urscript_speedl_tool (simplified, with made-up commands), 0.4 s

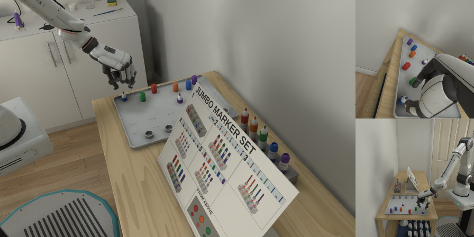R -261 635 996, 1 100 -1, 100 -1 0, 21, tips 21 37 177, 22 96 178, 9 62 106, -14 57 94, -30 55 84. Base. Camera 715, -4 64 77, 100 6 0

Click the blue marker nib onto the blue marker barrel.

speedl(in_tool([0.001, -0.006, 0.002, 0.00, 0.00, 0.00]), a=5)
rq_move(217)
set_thumb([0.000, 0.000, 0.000])
set_index([0.000, 0.000, 0.000])
set_middle([0.000, 0.000, 0.000])
set_ring([0.000, 0.000, 0.000])
set_little([0.000, 0.000, 0.000])
set_base([0.000, 0.000, 0.000])
